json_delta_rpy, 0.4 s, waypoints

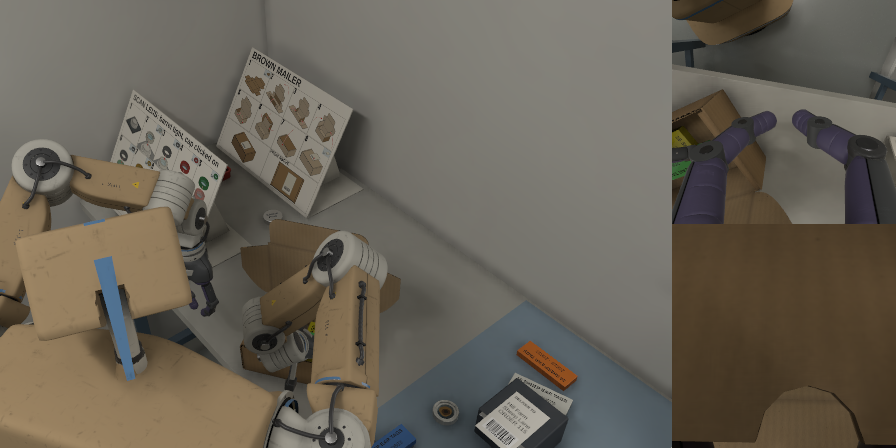R 450 -93 831, 71 3 -71, -3 100 1, 126, tips 0 -77 145, 0 76 146. L 384 118 931, 0 0 -100, 33 94 0, 12, tips 0 15 146, 0 -14 147. Base. Camera -470 -447 1983, 72 24 -65, 31 -95 0

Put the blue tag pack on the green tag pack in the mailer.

{"right": {"position": {"x": 0.6, "y": 0.0, "z": 31.6}, "rotation": {"roll": -0.5, "pitch": 0.2, "yaw": 0.0}, "thumb": {"thumb_x": 0.0, "thumb_y": -0.1, "thumb_z": -0.1}, "index": {"index_x": 0.0, "index_y": 0.2, "index_z": 0.1}}, "left": {"position": {"x": 0.0, "y": -0.4, "z": 0.0}, "rotation": {"roll": 0.1, "pitch": 0.0, "yaw": 0.0}, "thumb": {"thumb_x": 0.0, "thumb_y": 1.5, "thumb_z": -0.1}, "index": {"index_x": 0.0, "index_y": 0.1, "index_z": -0.4}}, "base": {"forward": -0.2, "left": -0.3, "turn_left": 0.0}}
